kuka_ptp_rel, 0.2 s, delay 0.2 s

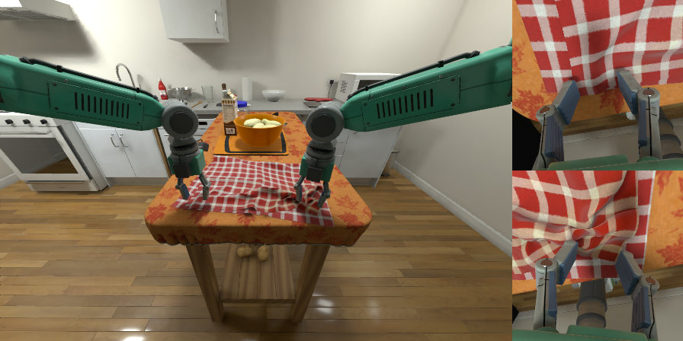R joints 127 23 52 100 -58 -66 85, 496 -149 936, 0 0 -100, -44 -90 0, 45. L joints 125 25 53 98 -60 -69 54, 514 175 936, 0 1 -100, -3 -100 -1, 45. Torso joints 229. Base. Head 0 32. Camera 134 0 1254, 85 0 -53, 0 -100 0

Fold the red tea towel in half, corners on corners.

R: PTP_REL {A1 -0.31, A2 -0.21, A3 -0.46, A4 0.37, A5 -0.36, A6 0.84, A7 0.35}
L: PTP_REL {A1 -0.35, A2 -0.14, A3 -0.37, A4 0.18, A5 -0.31, A6 0.68, A7 0.19}
